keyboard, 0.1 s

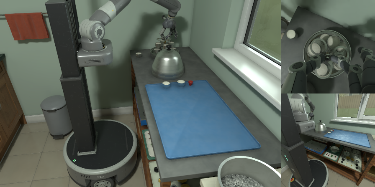R 205 554 1772, -17 94 30, 87 0 50, 15, tips 0 -21 175, 30 94 176, 0 17 178, -30 95 176. Base. Camera 1508, -1 54 84, 100 2 0

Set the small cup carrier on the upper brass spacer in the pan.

> x14 thumb 0 -5 1 middle 0 7 2
